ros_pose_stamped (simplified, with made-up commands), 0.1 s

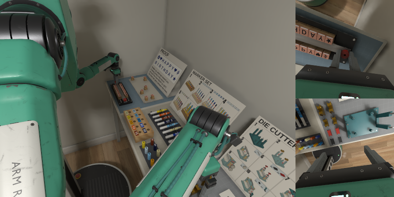R 405 -424 267, 0 0 -100, 0 -100 0, 110. L 353 590 38, 0 0 -100, -23 97 0, 24. Base. Camera 187 -626 740, 28 76 -59, 94 -34 1
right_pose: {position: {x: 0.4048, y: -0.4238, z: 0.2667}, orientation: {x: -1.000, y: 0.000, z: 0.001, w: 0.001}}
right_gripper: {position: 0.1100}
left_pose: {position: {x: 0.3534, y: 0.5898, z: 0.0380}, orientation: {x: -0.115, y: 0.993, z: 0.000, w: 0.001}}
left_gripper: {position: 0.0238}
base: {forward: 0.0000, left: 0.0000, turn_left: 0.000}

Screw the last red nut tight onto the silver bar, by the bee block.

right_pose: {position: {x: 0.4049, y: -0.4237, z: 0.2667}, orientation: {x: -1.000, y: 0.000, z: 0.000, w: 0.001}}
left_pose: {position: {x: 0.3538, y: 0.5899, z: 0.0347}, orientation: {x: -0.106, y: 0.994, z: 0.001, w: 0.001}}
left_gripper: {position: 0.0000}
